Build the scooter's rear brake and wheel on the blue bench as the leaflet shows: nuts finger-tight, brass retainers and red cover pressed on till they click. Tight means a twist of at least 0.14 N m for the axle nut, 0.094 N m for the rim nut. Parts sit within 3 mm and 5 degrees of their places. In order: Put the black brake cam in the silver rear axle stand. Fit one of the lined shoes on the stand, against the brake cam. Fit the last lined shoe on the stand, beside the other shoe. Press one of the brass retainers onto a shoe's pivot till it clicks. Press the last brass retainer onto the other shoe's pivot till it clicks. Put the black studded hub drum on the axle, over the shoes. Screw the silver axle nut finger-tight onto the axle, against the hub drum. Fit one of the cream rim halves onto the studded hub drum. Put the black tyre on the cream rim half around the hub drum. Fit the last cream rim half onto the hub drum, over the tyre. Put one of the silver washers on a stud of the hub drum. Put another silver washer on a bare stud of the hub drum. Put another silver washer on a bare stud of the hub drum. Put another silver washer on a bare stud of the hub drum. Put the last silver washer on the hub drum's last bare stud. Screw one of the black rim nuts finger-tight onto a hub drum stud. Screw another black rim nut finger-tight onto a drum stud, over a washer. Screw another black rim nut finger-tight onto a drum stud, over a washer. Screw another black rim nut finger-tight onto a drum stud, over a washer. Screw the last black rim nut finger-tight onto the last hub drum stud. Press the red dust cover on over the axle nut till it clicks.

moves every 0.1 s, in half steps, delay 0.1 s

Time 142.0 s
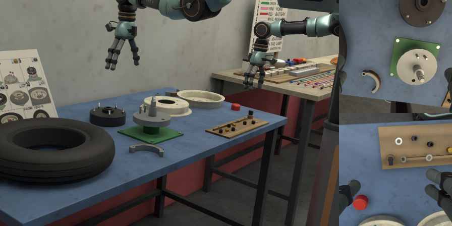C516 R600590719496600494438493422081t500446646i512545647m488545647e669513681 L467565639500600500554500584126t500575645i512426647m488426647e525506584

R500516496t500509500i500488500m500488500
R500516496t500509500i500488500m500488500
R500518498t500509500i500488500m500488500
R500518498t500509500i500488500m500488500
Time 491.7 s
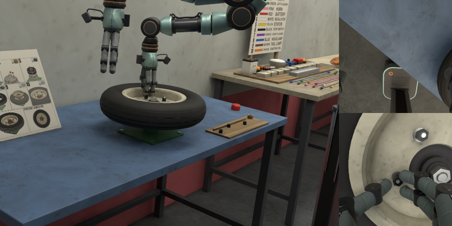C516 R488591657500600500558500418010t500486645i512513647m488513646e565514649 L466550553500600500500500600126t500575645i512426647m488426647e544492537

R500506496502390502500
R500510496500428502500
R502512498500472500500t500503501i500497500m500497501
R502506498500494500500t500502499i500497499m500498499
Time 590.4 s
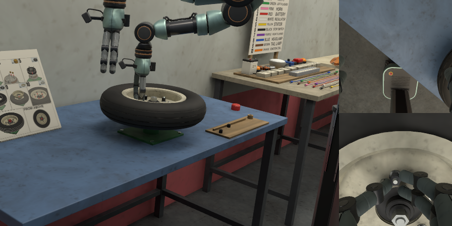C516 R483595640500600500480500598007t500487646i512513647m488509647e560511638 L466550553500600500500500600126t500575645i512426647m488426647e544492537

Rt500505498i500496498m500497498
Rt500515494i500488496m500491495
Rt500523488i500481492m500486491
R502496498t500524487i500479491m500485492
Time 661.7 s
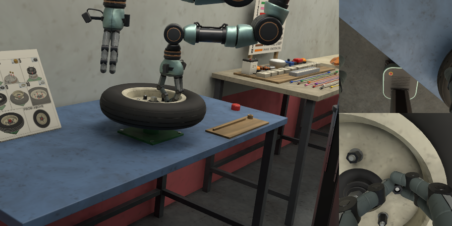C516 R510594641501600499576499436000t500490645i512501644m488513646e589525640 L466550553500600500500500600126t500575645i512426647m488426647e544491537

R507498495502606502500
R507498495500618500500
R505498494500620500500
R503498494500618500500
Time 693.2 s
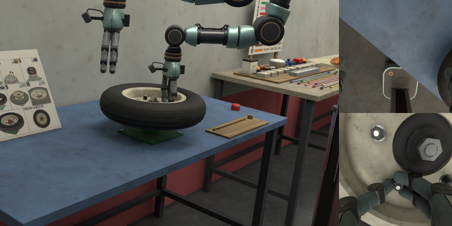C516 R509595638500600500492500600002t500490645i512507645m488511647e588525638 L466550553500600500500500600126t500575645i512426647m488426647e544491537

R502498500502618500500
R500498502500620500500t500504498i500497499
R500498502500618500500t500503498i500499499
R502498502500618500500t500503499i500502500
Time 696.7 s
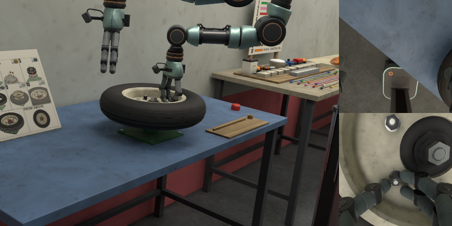C516 R511595640500600500444500583008t500487646i512513647m488511647e590525639 L466550553500600500500500600126t500575645i512426647m488426647e544491537

Rt500499500m500494500
Rt500505498i500494498m500496498
Rt500514493i500486495m500491495
R502498500t500523487i500480491m500485491
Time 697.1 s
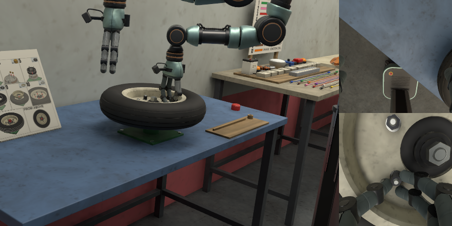C516 R511595640500600500444500583004t500488645i512512647m488505646e590525639 L466550553500600500500500600126t500575645i512426647m488426647e544491537

Rt500524486i500479490m500486492
Rt500522488i500478490m500490495
R502498500
hold
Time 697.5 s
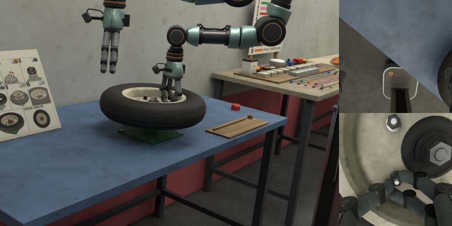C516 R511595639500600500444500583000t500491644i512512647m488497641e590525639 L466550553500600500500500600126t500575645i512426647m488426647e544491537

R502496498
R502496498500508500500
R502498498500518500500
R502498498500522500500
R502498498500522500500
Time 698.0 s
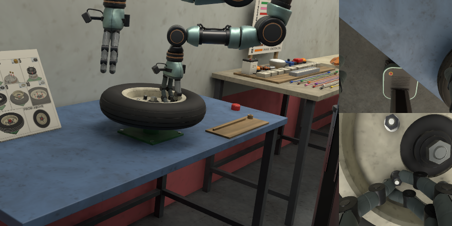C516 R511595639500600500451500587000t500491644i512512647m488497641e590525638 L466550553500600500500500600126t500575645i512426647m488426647e544491537

R502498498500514500500
hold
hold
R502496498500514500500
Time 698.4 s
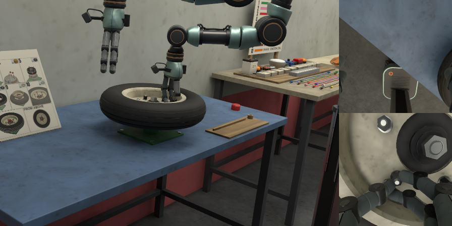C516 R511595639500600500458500591000t500491644i512512647m488497641e590525638 L466550553500600500500500600126t500575645i512426647m488426647e544491537

R502496496500530500500
R502498496500536500500
R502498498500534500500
R502496498500522500500i500477489
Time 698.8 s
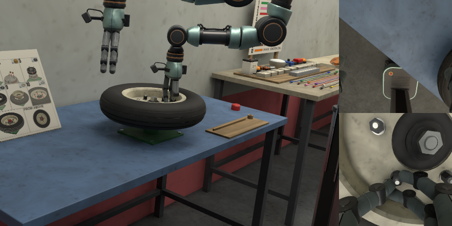C516 R511595639500600501476499597000t500491644i512512647m488497641e590525638 L466550553500600500500500600126t500575645i512426647m488426647e544491537

hold
hold
Rt500516492i500482492m500495497
R502498498498502500500t500505498i500494498m500498499
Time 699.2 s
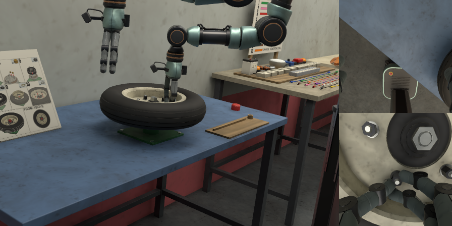C516 R511595639500600501482499598000t500491644i512512647m488497641e590525638 L466550553500600500500500600126t500575645i512426647m488426647e544491537

Rt500499500i500501500m500501500
Rt500498500i500502500m500502500
Rt500497500i500503500m500503500
R502498500t500497499i500503499m500504500
R502496500
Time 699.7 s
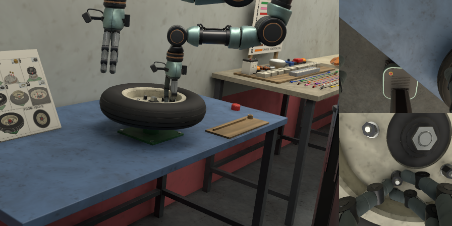C516 R511595639500600500483500599002t500488645i512516647m488499642e590525638 L466550553500600500500500600126t500575645i512426647m488426647e544491537

R502492500t500499500i500502500
R502486498t500499500i500499500m500508502
R502476498t500498501m500510503
R502458498t500498501m500511504
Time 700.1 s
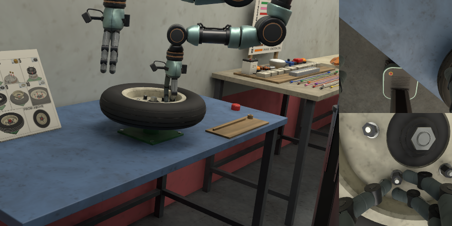C516 R511593639500600500483500599008t500486644i512517647m488505643e590525638 L466550553500600500500500600126t500575645i512426647m488426647e544491537

R502442498t500498501m500508503
R502442500m500505502
R502454500
R502474500
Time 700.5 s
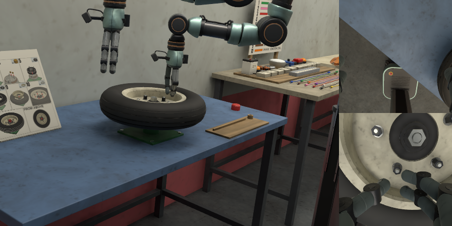C516 R511583639500600500483500599014t500484645i512516647m488514646e591525638 L466550553500600500500500600126t500575645i512426647m488426647e544491537

Rt500499500
Rm500501500
hold
R502496498
hold
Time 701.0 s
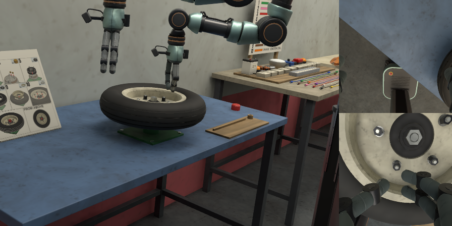C516 R511581639500600500483500599015t500483645i512516647m488515646e591525638 L466550553500600500500500600126t500575645i512426647m488426647e544491537

B500498497
B500493488
B501485476
B501477463
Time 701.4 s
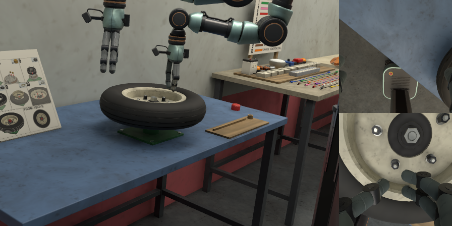C516 R512580642500600500485500599015t500483645i512516647m488515646e593525642 L465550557500600500502500600126t500575645i512426647m488426647e543491543

B501469450
B501462440
B501457432
B500454426
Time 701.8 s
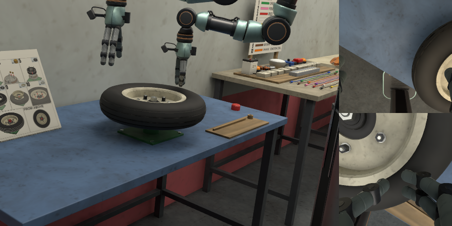C516 R523581672500600500500500600015t500483645i512516647m488515646e604525661 L464550596500600500517500599126t500575645i512426647m488426647e539491572

B500452421
B500450419
R504498498 B500451420
B500453423
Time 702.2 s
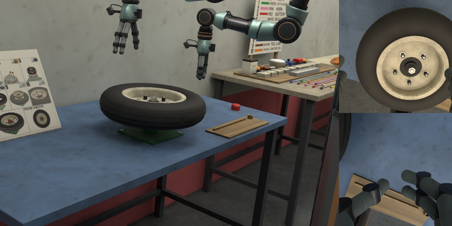C516 R548581713500600500523500597015t500483645i512516647m488515646e625525684 L474550652500600500539500592126t500575645i512426647m488426647e541492612

B500456428
R500496496502500500500 B501460436
B501466445
B501473456
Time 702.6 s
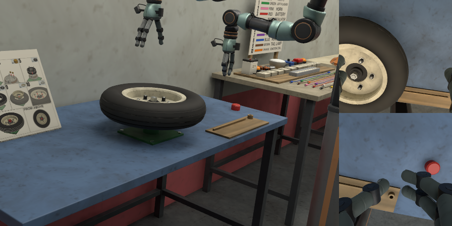C516 R578581744500600500542500591015t500483645i512516647m488515646e646525699 L493550699500600499556501583126t500575645i512426647m488426647e549492644

B500480468
B500489481
hold
hold
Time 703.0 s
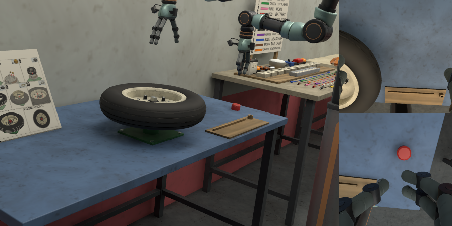C516 R592581754500600500549500587015t500483645i512516647m488515646e653525703 L503550716500600499563501578126t500575645i512426647m488426647e554492654

hold
hold
hold
hold
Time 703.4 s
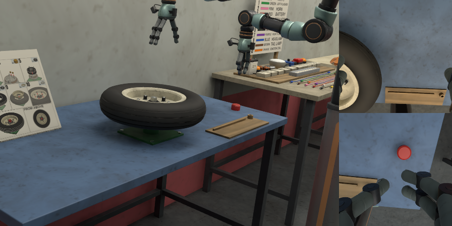C516 R591581753500600500549500587015t500483645i512516647m488515646e653525703 L502550715500600500563500578126t500575645i512426647m488426647e553491654

hold
hold
hold
R500518500500486500500t500497500i500503500m500503500
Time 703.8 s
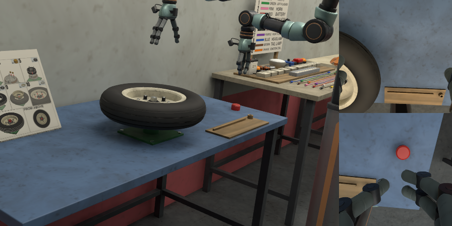C516 R591581754500600500549500587015t500483645i512516647m488515646e653525703 L503550715500600500563500578126t500575645i512426647m488426647e553491654

R501544506500472500500t500489500i500511500m500512500
R503574512500454500500t500483500i500517500m500517500
R503592514500442500500
R502600516500436500500
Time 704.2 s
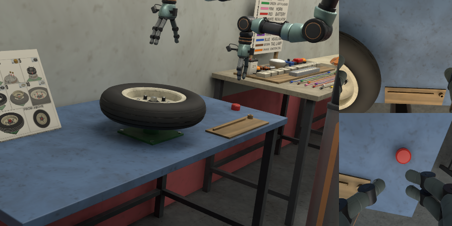C516 R591592755500600500527500596038t500471645i512527647m488527646e652525705 L502550715500600500563500578126t500575645i512426647m488426647e553491654

R502598516500438500500m500504500
R503580512502448502500
R503558506502460502500
R502528502
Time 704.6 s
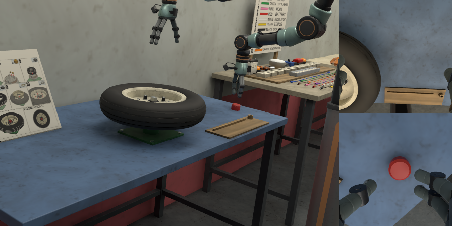C516 R591611759500600500486500599050t500466645i512533647m488533646e647522710 L502550715500600500563500578126t500575645i512426647m488426647e553491654

R500508498500494500500
hold
hold
R500510500
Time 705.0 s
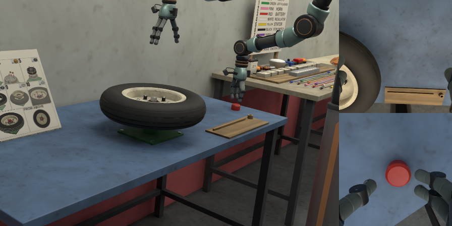C516 R591614759500600500480500598050t500466645i512533647m488533646e646522711 L503550715500600500563500578126t500575645i512426647m488426647e554492654

R500526504
R500530504
R500524502
R500522498
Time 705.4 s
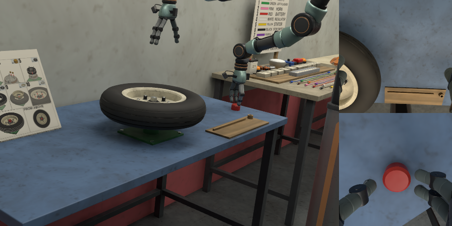C516 R591619760500600500481501598050t500466645i512533647m488533646e642520714 L502550715500600500563500578126t500575645i512426647m488426647e553491654

R502520496
R502514496
R502506498
hold
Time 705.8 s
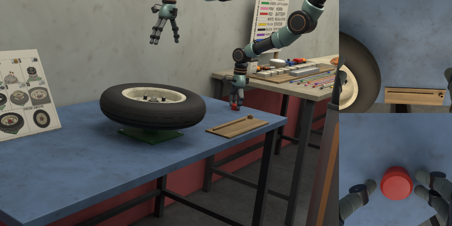C516 R591623760500600500481500598050t500466645i512533647m488533646e640519716 L502550715500600500563500578126t500575645i512426647m488426647e553492654

Rt500504500i500496500m500496500
Rt500512500i500488500m500488500
Ri500488500
Rt500503500i500497500m500498500
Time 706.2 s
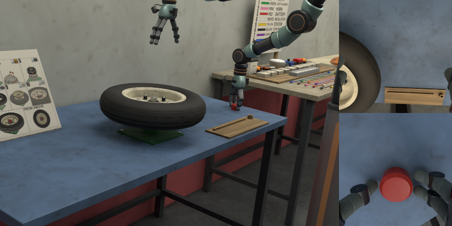C516 R591623760500600500481500598038t500472645i512527647m488527646e640519716 L502550715500600500563500578126t500575645i512426647m488426647e553491654

Rt500509497i500494498m500494498
Rt500517494i500488496m500488496
Rt500521492i500484495m500484495
hold
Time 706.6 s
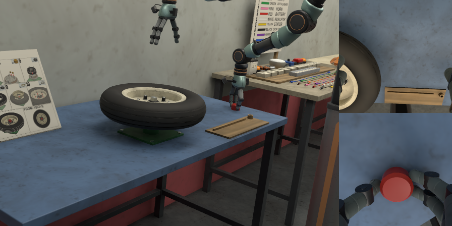C516 R591623760500600500481500598033t500475645i512525646m488525646e640519716 L502550715500600500563500578126t500575645i512426647m488426647e553491654

Rt500520493i500483495m500482495
hold
hold
R500490498
R500480498
